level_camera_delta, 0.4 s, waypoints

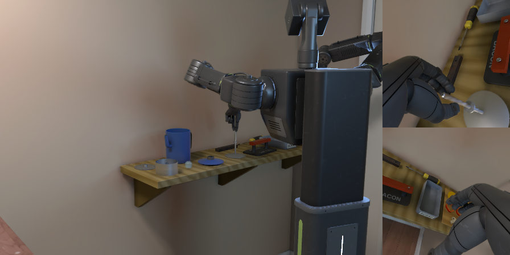R 521 198 1925, 0 100 0, -34 0 94, 81, tips 13 -10 103, 18 89 104, 3 90 105, -11 90 102, -24 88 86. L 205 358 1950, 0 100 0, 6 0 -100, 14, tips 13 -26 104, 20 -53 105, 5 -52 105, -8 -34 55, -18 -33 50. Base. Camera 490, 0 18 98, 100 0 0

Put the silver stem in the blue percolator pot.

R500500500500500500500 L501499500500499500486t500493500i500506500m500508500r500500500l500500501 B500500499
